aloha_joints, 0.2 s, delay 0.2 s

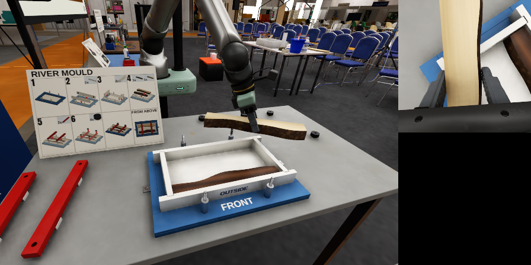R joints -20 43 0 93 34 30 -69, 613 277 134, 20 37 -91, 88 -47 0, 46. Torso joints 583. Base. Camera 1080 -55 437, -81 24 -53, 27 96 3
[-0.358, 0.743, -0.006, 1.622, 0.596, 0.524, -1.205, 0.42, 0.583, 0.000, 0.000, 0.000]

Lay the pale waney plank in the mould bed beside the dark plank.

[-0.108, 0.794, 0.090, 1.544, 0.525, 0.731, -1.619, 0.33, 0.583, 0.000, 0.000, 0.000]
